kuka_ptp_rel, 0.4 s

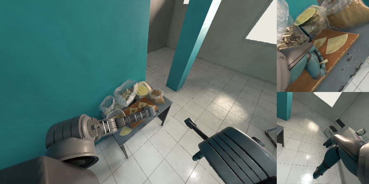R joints 101 14 -83 108 66 -98 91, 454 70 485, 0 0 -100, 100 0 0, 96, tips 15 -12 123, 21 106 124, 4 106 125, -13 107 122. L joints 5 26 0 74 -11 -79 91, 450 550 9, 1 -1 -100, 2 -100 1, 1, tips 17 -34 106, 19 -56 108, 7 -44 70, -10 -41 62. Torso joints 301. Base. Camera 188 77 868, 25 67 -70, 94 -34 0

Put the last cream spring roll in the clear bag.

L: PTP_REL {A1 -2.39, A2 1.59, A3 2.40, A4 7.31, A5 1.70, A6 -4.88, A7 -2.52}
L: GRIP(0.0)
